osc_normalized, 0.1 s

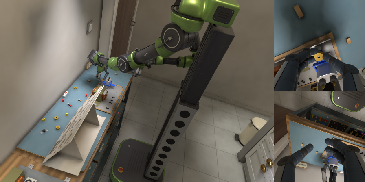R 289 -262 142, 34 0 -94, -38 91 -14, 29, tips 0 -24 145, 12 22 146, -12 22 147. L 502 -140 76, -11 1 -99, -49 -87 5, 12, tips 0 16 143, 12 -11 146, -12 -15 145. Base. Camera 135 1051 1021, 6 -78 -62, -95 -23 21

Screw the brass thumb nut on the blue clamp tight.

[0.000, 0.000, 0.000, 0.000, 0.000, 0.000, 0.54, 0.000, 0.000, 0.000, 0.000, 0.000, 0.000, 0.000, 0.000, 0.000, 0.000, 0.000, 0.000, 0.000, 0.000, 0.000, 0.77, 0.000, 0.010, 0.002, 0.000, -0.009, 0.002, 0.000, -0.007, 0.001, 0.000, 0.000, 0.000]
